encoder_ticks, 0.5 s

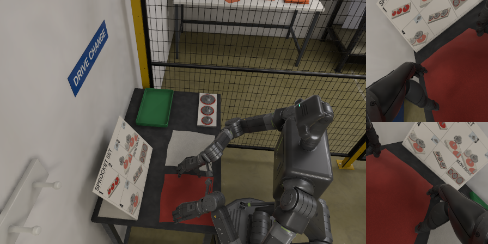R joints 54 10 -64 102 21 -92 56, 467 51 886, 1 1 -100, 98 22 1, 91, tips 15 -6 124, 21 99 125, 4 100 125, -12 100 122, -28 100 105. L joints 27 48 -31 128 26 -93 57, 426 256 885, 1 0 -100, -98 -22 -1, 89, tips 15 5 124, 21 -99 125, 4 -99 126, -12 -100 122, -28 -99 104. Torso joints 294. Base. Camera 335 728 2073, 16 -65 -75, -97 -26 1
2661,2161,1322,3211,2287,997,2691,91,15,-6,124,21,99,125,4,100,125,-12,100,122,-28,100,105,2352,2596,1696,3506,2341,986,2696,89,15,5,124,21,-99,125,4,-99,126,-12,-100,122,-28,-99,104,294,0,0,2048

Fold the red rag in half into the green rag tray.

2660,2165,1323,3214,2289,998,2689,90,15,-6,124,21,99,125,4,100,125,-12,100,122,-28,100,105,2353,2596,1697,3508,2343,984,2696,89,15,6,124,21,-99,126,4,-99,126,-12,-100,122,-28,-100,105,294,0,0,2048
